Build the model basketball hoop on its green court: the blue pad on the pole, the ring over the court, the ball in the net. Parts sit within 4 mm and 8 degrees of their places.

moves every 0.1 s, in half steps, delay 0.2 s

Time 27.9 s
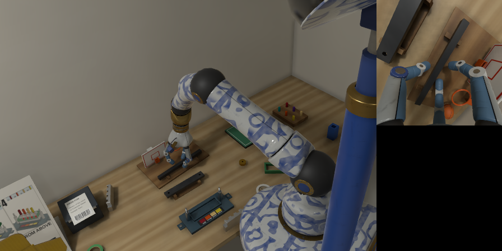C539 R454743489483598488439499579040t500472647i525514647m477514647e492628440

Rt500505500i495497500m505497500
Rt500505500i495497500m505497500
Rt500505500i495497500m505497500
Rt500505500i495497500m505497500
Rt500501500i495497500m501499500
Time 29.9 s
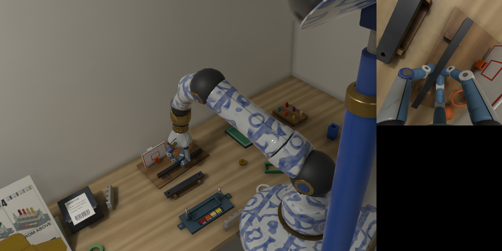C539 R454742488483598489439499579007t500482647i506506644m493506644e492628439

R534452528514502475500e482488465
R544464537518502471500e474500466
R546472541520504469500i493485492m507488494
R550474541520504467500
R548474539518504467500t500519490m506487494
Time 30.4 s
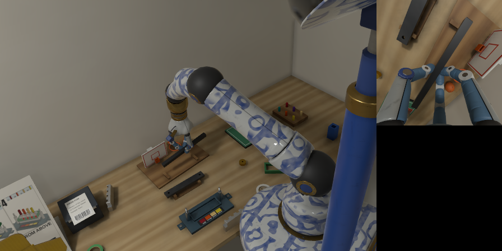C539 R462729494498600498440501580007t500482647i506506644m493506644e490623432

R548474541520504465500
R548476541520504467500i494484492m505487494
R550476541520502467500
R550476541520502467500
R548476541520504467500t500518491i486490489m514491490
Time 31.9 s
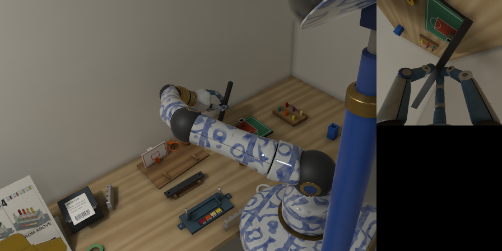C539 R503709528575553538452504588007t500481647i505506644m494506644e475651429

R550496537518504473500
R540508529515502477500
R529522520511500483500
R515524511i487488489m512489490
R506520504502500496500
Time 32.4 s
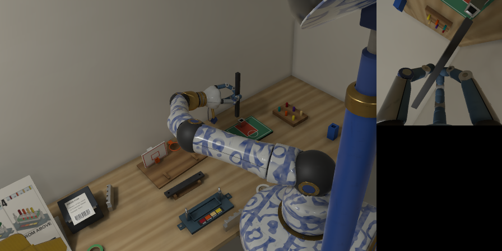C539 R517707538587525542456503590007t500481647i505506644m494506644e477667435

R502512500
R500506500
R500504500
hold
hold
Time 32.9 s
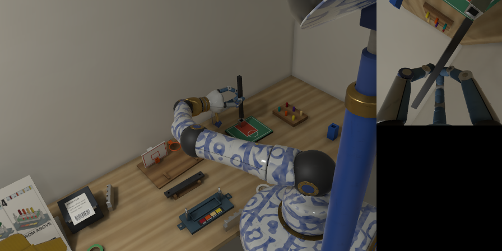C539 R519711540588520543456502590007t500481647i505506644m494505644e478672437

hold
R500500500
R500506500500502500500
R500510500
R500512500498502498500
R498510500498502498500
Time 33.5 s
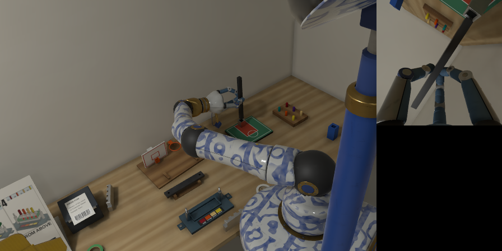C539 R519712540589520542457502590007t500481647i505506644m494505644e479673437

R498510500
R500512500
R502512498
R500510500
R500510500
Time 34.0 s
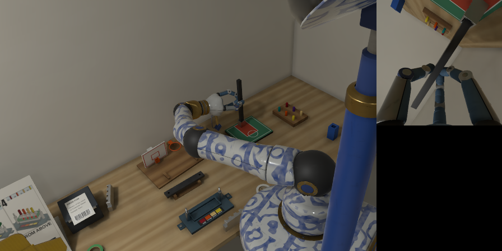C539 R519715540589520541458504591007t500481647i505506644m494505644e480676439

R500512500
R500512500
R500510500
R502510500
R500512500
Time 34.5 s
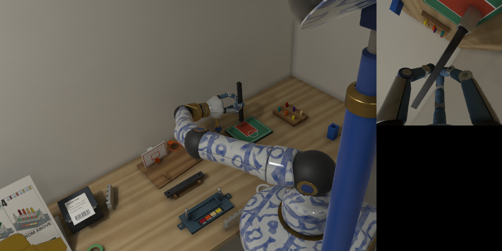C539 R519718540589520541458504591007t500481647i505506644m494505644e481677440

R500512500
R500510500i488487490m512489491
R500508498
hold
R500502500
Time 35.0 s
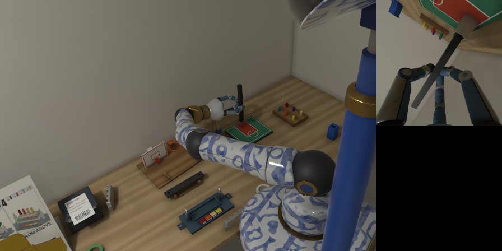C539 R519721540589520541458504591007t500481647i505506644m494505644e481679440

R500500500
hold
R500500500
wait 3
Rt500493499i504502500m496502500
Rt500489502
Rt500489502i504503500m496503500
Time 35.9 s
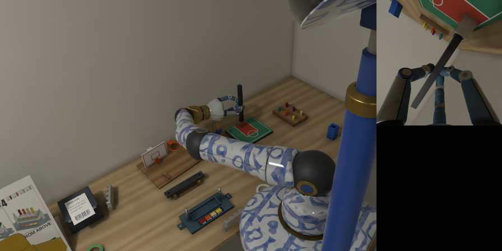C539 R519721540589520541458504591007t500481647i505506644m494505644e481679440

Rt500487502i505503500m496503500
Rt500489501i507503502m495503501
Rt500489500i506502502m496501502
Rt500490499i503500502
Rt500490499m498500502
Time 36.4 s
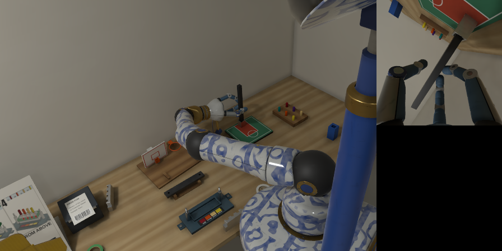C539 R519722540589520541458504591030t500463649i513509645m487509644e481680440

Rt500489499i500499501
Rt500489499
hold
Rt500496499m500499500
R498498500
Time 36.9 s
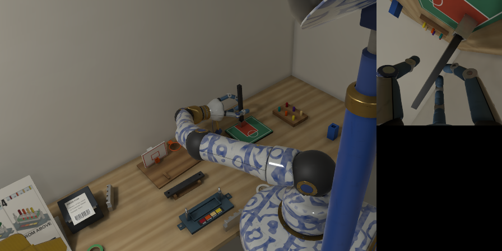C539 R519721540589520541458504591043t500446647i515509647m485509646e481679440

R486492495
R472486492
R457478485
R453474477500500502500
R479480453498498508500
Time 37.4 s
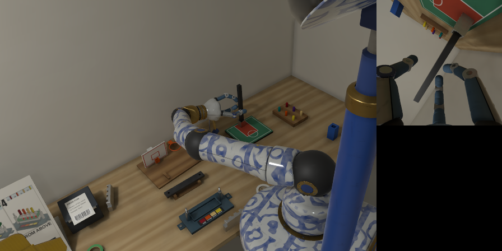C539 R515719538589520541458504591044t500444647i515509647m485509646e481679440

R516490429493494512500
R559500428491492515500
R590506440489492517500
R607508455489494517500
R608506465491494517500
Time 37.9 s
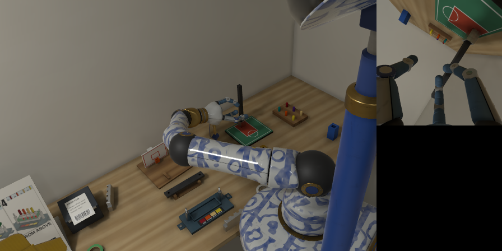C539 R518717524585530544453503588044t500444647i515509647m485508646e471667424

R610506471491494515500
R614506471491492515500
R612506473491492515500
R610504473491494515500
R612504473491494517500
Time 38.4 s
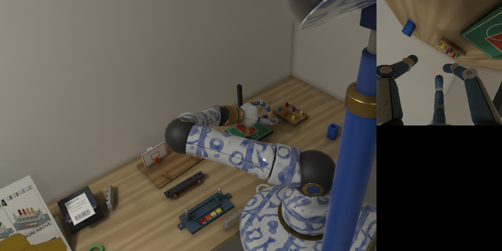C539 R547719515576546547446503584044t500444647i515509647m485508646e472651420

R612506473491492517500
R612506473491492515500
R608506475491492515500
R606508479491494515500
R599514482493494514500
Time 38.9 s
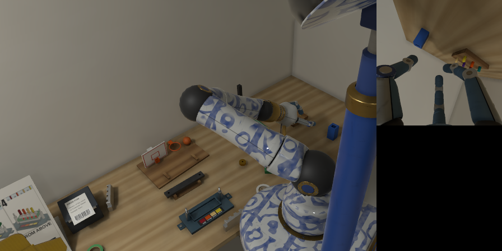C539 R577721508565560547440502580044t500444647i515509647m485508646e483637435

R573528493495496510500
R546536501498498506500
R524532503
R512522505
R504512504
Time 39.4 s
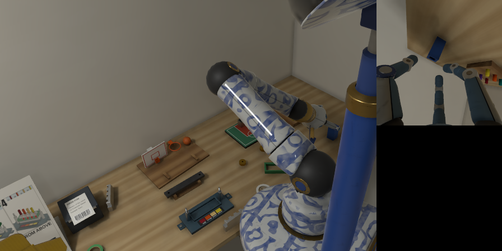C539 R597728505557568546437500578044t500444647i515509647m485508646e503632452

hold
R500502500
hold
hold
hold
R508510504500498500500t500506500i496497500m504498500
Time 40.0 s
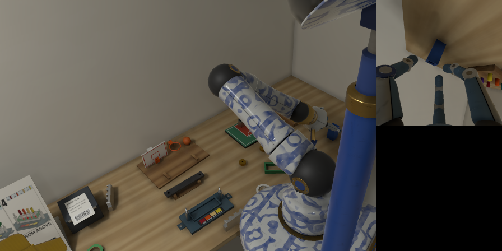C539 R598731506557568546437500578044t500444647i515509647m485508646e504635455

R517522509
R521528513t500506500i496497500m504498500
R519528513t500505500i495497500m504498500
R515526513t500505500i495498500m504498500
R513522511t500505500i495497500m504498500
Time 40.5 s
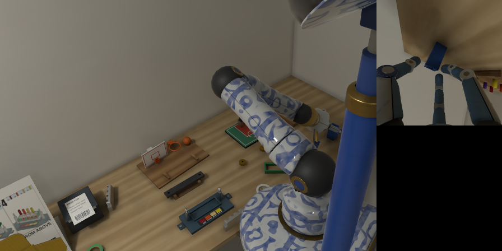C539 R601735508556568547436500577034t500450647i511506647m488506646e506639458

R508514506t500505500i495497500m504498500
Rt500505500m504498500
Rt500505500m505497500
Rt500505500
Rt500505500
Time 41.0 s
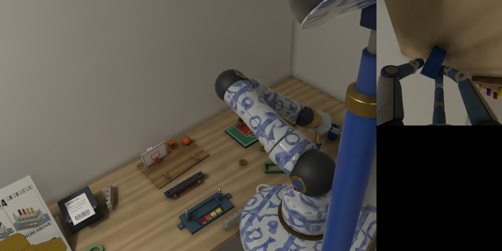C539 R603739510556568547436500577022t500458647i506503648m492504647e508644461

Rt500503499i492496495m507497495
Rt500509498i484492490m514492490
Rt500516495i477488483m521488484
Rt500517495i477488483m521489484
Rm522489484
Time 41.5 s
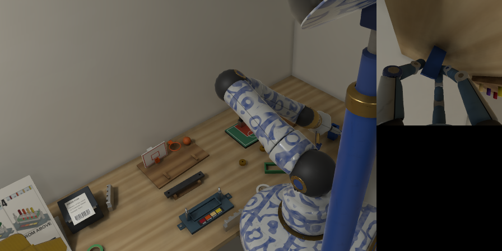C539 R603739510556568547436500577018t500461646i505501647m494502647e508644461

hold
hold
R500488500
R500474500
R496456502
R490446505
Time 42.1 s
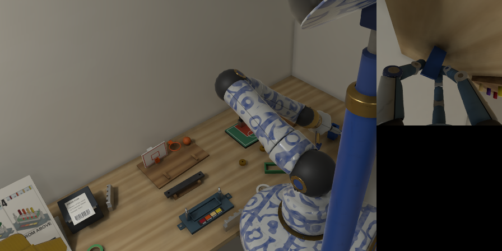C539 R603738510556568547436500577017t500462646i505501647m494501646e508643461

R467440514
R445438521500502498500
R426438527500504498500
R418444531500504500500
R414448533
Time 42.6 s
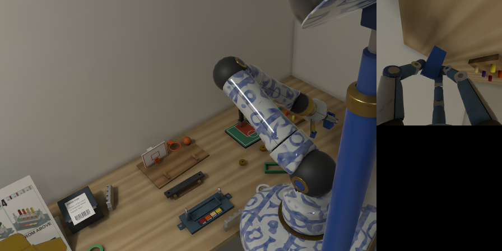C539 R596724513557568547437500577017t500462646i505501647m495501646e507628453

R414448533500504500500
R416448531
R414446531500504500500
R416448531500504500500
R414448533500504500500
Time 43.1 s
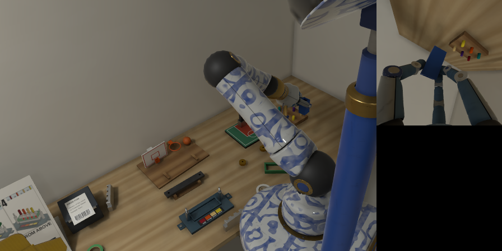C539 R574710521558568545439500579017t500462646i505501647m495501646e502616439

R414448533500504500500
R416446533500504500500
R418448533
R414446533500502500500
R414446533500504500500
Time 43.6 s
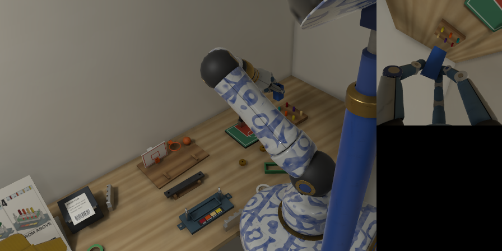C539 R551695529560568542442500582017t500462646i505501647m495501646e501612433

R416448533500504500500
R422452531500504500500
R428456528
R438476524500502500500
R453494519
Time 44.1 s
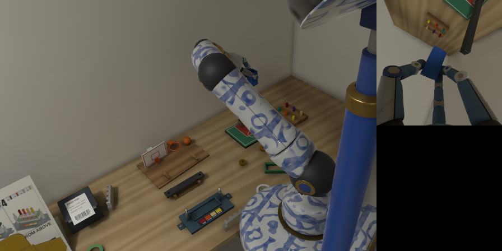C539 R528681538561568540445500584017t500462646i505501647m495501646e499616435

R473510512
R490516503502500500500
R498512500
R500506500
hold
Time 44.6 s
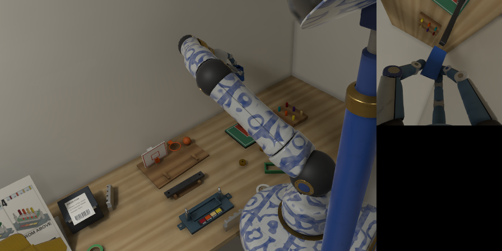C539 R517680542562568539446501584017t500462646i505501647m495501646e497622439

hold
R500500500
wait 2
R500508500498500502500
R502516500496502504500
R502520500
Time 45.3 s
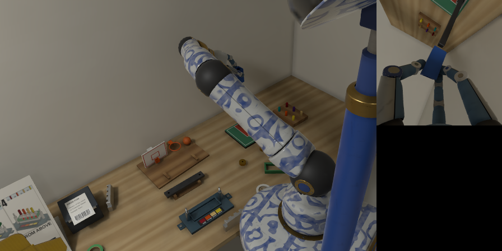C539 R517681542562568539446500584017t500462646i505501647m495501646e496622439

R502520500498502502500
R500522498
R500530500
R500544500
R500556500
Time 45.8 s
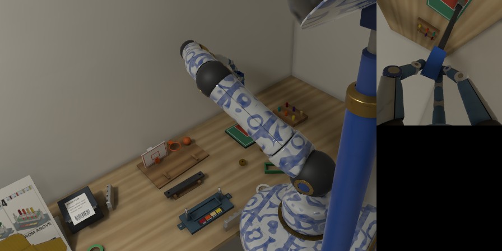C539 R518687542561570537448501585017t500462646i505501647m495501646e496624441

R500562500
R500566498
R500566498
R500566500
R500566500
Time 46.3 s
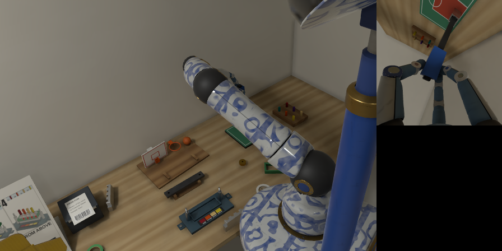C539 R518703542561570537448501585017t500462646i505501647m495501646e494630443

R500566500
R500564500
R500562500
R500552500
R500538498
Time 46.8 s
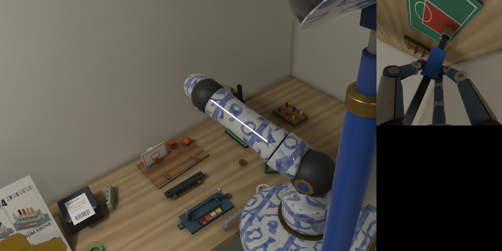C539 R518721542561570537448501585017t500462646i505501647m495501646e491640446

R500526498
R500518500
R500508500
hold
hold
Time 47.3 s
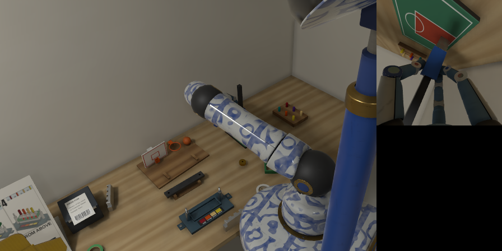C539 R518730542561570537447501585017t500462646i505501647m495501646e490646448

hold
Rt500512497i482491488m517492489
R498498500t500504499i494497497m506497497
Rt500499500i501500500m499500500
R496496498t500499500i501501500m499500500
R492490494t500499500i501501499m499501499
R485482489t500498500i502501499m498501499
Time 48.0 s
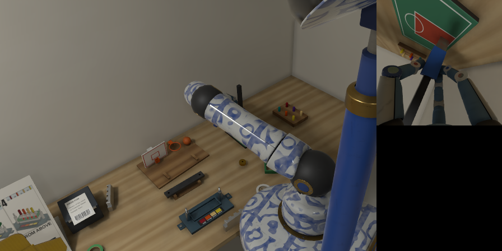C539 R517729542561570537447501585020t500460646i506502648m493502647e490646448

R473470484t500495500i505503499m495503499e485486477
R461460478500500502500t500489500i515509499m485509500
R444458466496498506500t500485500i523514500m477515500
R428462459493498512500t500487500i526516500m475516500
R417472455489498517500t500493500
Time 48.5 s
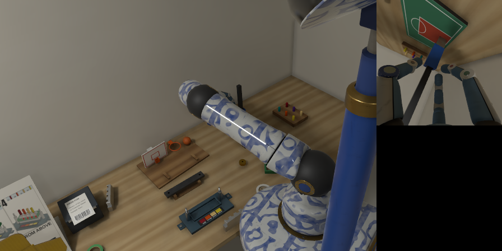C539 R511723539560571537447500585033t500454646i512506646m487506646e487643443

R409482452487498521500t500499500i510506500
R407488452485496523500t500503500
R405488452484496525500t500504500i501501500
R407488450484496525500t500505500
R409490450485496523500t500504500
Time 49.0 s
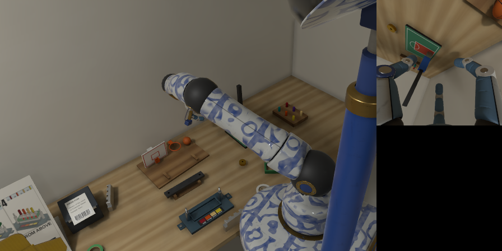C539 R486717525545584530444500583078t500444646i537521647m463521646e487633437

R407490452484496525500t500504500
R405490452484496525500t500504500
R407490452484496525500t500505500
R407490452484496525500t500505500
R409490454484496525500t500505500
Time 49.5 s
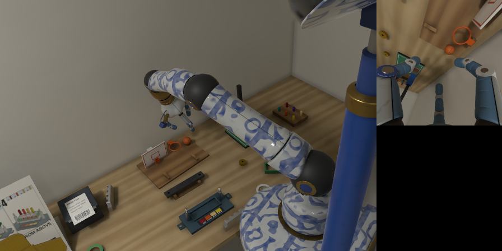C539 R460714512524595520442498581075t500450646i537521647m462522646e488629435

R409490454484498525500t500504500
R413496456485498523500t500503500
R420508461487496521500
R444528472491498515500
R471540486495500510500
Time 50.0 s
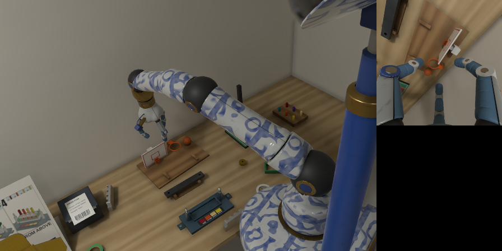C539 R435713499503600507440496580070t500456646i537521647m462522646e487631436

R490538495
R498524500
R500514500
hold
R500502502
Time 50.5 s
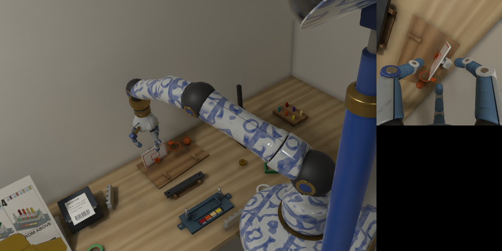C539 R429721496497600504440495580070t500457646i537521647m462522646e485636437

hold
R502500500
hold
R500500500
hold
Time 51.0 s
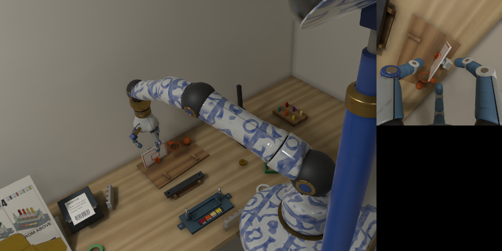C539 R429722496497600504440495580070t500457646i537521647m462522646e485636437

R500502500t500503500i498499500m502499500
R502512500t500505500i496498500m504498500
R502524502500498500500t500505500i496498500
R500532504t500505500i496498500m504498500
R500534502t500505500i496498500m504498500
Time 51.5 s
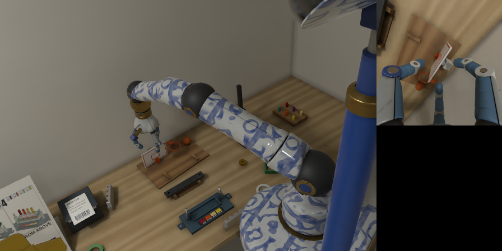C539 R429724496497600504439495579065t500460647i535520647m465521646e485637437

R500532502502500500500t500505500i496497500m504498500
R500524502t500505500i496497500m504498500
R500514500t500505500i496497500m504498500
Rt500505500i495498500m504498500
Rt500505500i495498500m504498500
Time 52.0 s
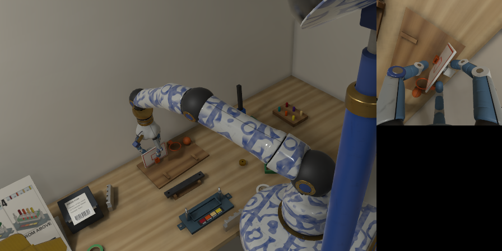C539 R429731497497600505439495579051t500468647i530517647m470518646e484641438

Rt500505500i495498500m503498500
Rt500505500i496497500m503498500
Rt500505500i496497500m503498500
Rt500505500i496497500m503498500
Rt500505500i495498500m503498500
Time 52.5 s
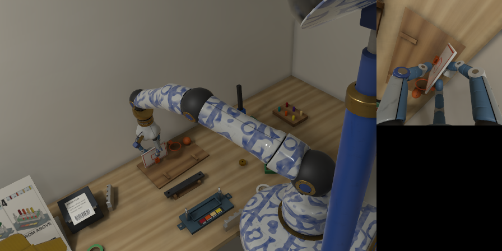C539 R429732497497600505439495579037t500476646i523513647m475515646e484641438

Rt500505500i495498500m503498500
Rt500505500i495498500m503498500
Rt500505500i496497500m503498500
Rt500505500i496497500m503498500
Rt500505500i495497500m504498500
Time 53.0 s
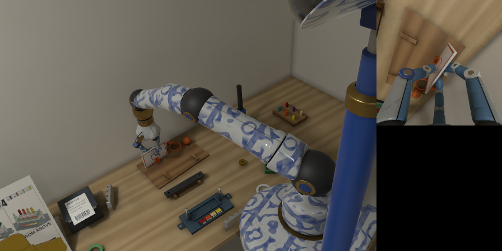C539 R429732497497600505439495579024t500484647i516510647m479512646e484641438

Rt500505500i495497500m504498500
Rt500505500i495497500m504498500
Rt500500499i495497500m504498501
Rt500499499i499499499m504498500
Rm504497500
